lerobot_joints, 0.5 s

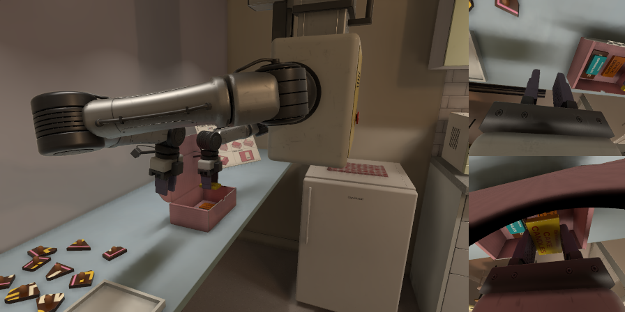R joints 60 40 -86 116 63 -87 75, 411 -140 973, 0 -1 -100, 2 -100 1, 44. L joints 82 39 -101 125 67 -80 91, 411 129 1046, 13 0 -99, 2 -100 0, 26. Torso joints 633. Base. Camera -111 760 1347, 41 -88 -24, -91 -42 0
{"right_j1.pos": 60.2, "right_j2.pos": 39.6, "right_j3.pos": -85.9, "right_j4.pos": 116.2, "right_j5.pos": 62.7, "right_j6.pos": -86.9, "right_j7.pos": 75.3, "right_grip.pos": 47, "left_j1.pos": 81.8, "left_j2.pos": 39.0, "left_j3.pos": -101.5, "left_j4.pos": 125.1, "left_j5.pos": 67.1, "left_j6.pos": -80.0, "left_j7.pos": 90.5, "left_grip.pos": 28, "t1.pos": 633.1, "forward.pos": 0.0, "left.pos": 0.0, "turn_left.pos": 0.0}

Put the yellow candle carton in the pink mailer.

{"right_j1.pos": 56.7, "right_j2.pos": 38.7, "right_j3.pos": -87.5, "right_j4.pos": 112.2, "right_j5.pos": 58.8, "right_j6.pos": -83.2, "right_j7.pos": 73.5, "right_grip.pos": 44, "left_j1.pos": 81.8, "left_j2.pos": 39.0, "left_j3.pos": -101.5, "left_j4.pos": 125.1, "left_j5.pos": 67.1, "left_j6.pos": -80.0, "left_j7.pos": 90.5, "left_grip.pos": 28, "t1.pos": 633.0, "forward.pos": 0.0, "left.pos": 0.0, "turn_left.pos": 0.0}
